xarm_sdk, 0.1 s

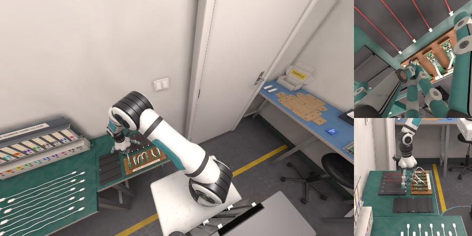R 505 337 880, -9 4 -99, -100 3 9, 0, tips 0 -4 149, 98 -32 140, 6 4 151, -5 5 151, -98 -32 141. Base. Camera 12 159 1731, 58 -26 -77, -40 -92 0
arm.set_servo_cartesian([505.1, 336.6, 880.1, 174.7, 2.2, -91.7])
arm.set_gripper_position(0)
arm.move_thumb(0.0, -4.5, 148.9)
arm.move_index(97.8, -31.9, 140.4)
arm.move_middle(6.0, 4.5, 150.6)
arm.move_ring(-5.5, 5.1, 150.7)
arm.move_little(-97.9, -31.7, 140.7)
base.move(0.0, 0.0, 0.0)

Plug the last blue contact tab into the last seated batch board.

arm.set_servo_cartesian([492.2, 335.6, 879.0, 168.0, 3.3, -90.1])
arm.move_thumb(0.0, 4.1, 144.5)
arm.move_index(97.8, -31.8, 140.5)
arm.move_middle(-1.4, -2.3, 146.6)
arm.move_ring(1.1, -1.8, 146.8)
arm.move_little(-97.6, -31.6, 140.9)
base.move(0.0, -0.2, 0.0)
